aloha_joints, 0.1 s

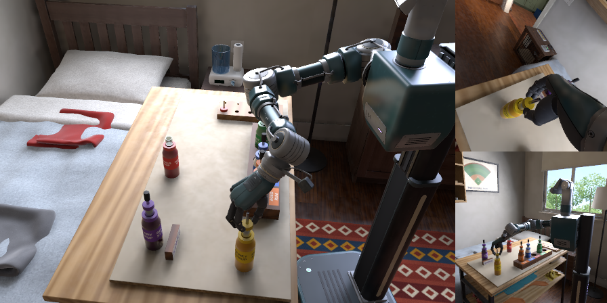R joints 78 1 -85 96 42 -86 74, 489 215 187, 1 0 -100, 95 33 1, 23, tips 14 28 124, 23 65 125, 7 66 125, -10 43 56, -22 42 51. Torso joints 718. Base. Camera 630 845 934, -11 -77 -63, -99 13 2
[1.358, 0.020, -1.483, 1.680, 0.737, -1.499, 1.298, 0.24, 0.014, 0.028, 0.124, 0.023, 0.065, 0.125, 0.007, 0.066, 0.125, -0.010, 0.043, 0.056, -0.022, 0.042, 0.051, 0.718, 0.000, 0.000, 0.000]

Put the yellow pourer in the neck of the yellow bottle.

[1.359, 0.019, -1.481, 1.681, 0.739, -1.502, 1.298, 0.08, 0.015, 0.037, 0.122, 0.023, 0.060, 0.124, 0.007, 0.062, 0.124, -0.011, 0.042, 0.056, -0.022, 0.042, 0.050, 0.718, 0.000, 0.000, 0.000]
